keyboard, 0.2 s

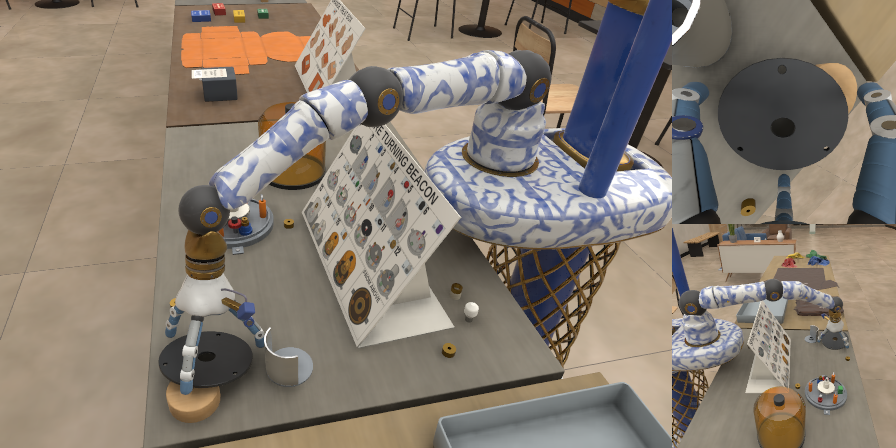R -189 688 547, -4 96 -29, -91 -15 -38, 142, tips 0 -92 141, 79 45 141, -78 45 141. Base. Camera 722, 2 60 80, 100 -4 0

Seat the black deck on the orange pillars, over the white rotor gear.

> a1 f5 s2 q1
